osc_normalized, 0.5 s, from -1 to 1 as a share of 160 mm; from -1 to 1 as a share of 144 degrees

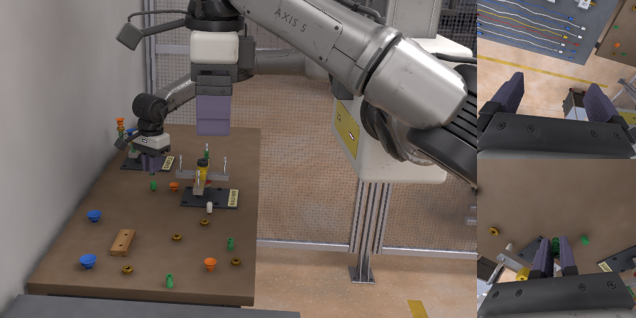R 553 -275 981, 0 0 -100, 82 -58 0, 14. L 380 440 1387, 0 0 -100, 0 -100 0, 94. Base. Camera 379 1058 1592, -5 -92 -40, -100 4 4

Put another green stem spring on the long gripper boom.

[-0.622, 0.179, 0.279, 0.000, 0.000, 0.000, 1.00, 0.000, 0.000, 0.000, 0.000, 0.000, 0.000, -1.00, 0.000, 0.000, 0.000]
